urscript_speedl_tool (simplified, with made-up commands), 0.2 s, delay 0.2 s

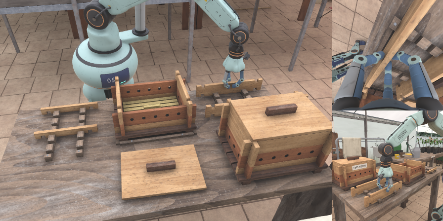R 295 717 1044, 0 100 0, 18 0 -98, 16, tips 0 -16 147, 12 9 146, -12 9 146. Base. Camera 775, 0 64 77, 100 1 0

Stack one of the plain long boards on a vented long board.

speedl(in_tool([0.001, 0.000, -0.120, 0.00, 0.00, 0.00]), a=5)
rq_move(254)
set_thumb([0.000, 0.000, 0.000])
set_index([0.000, 0.000, 0.000])
set_middle([-0.009, -0.004, -0.003])
set_base([0.000, 0.000, 0.00])
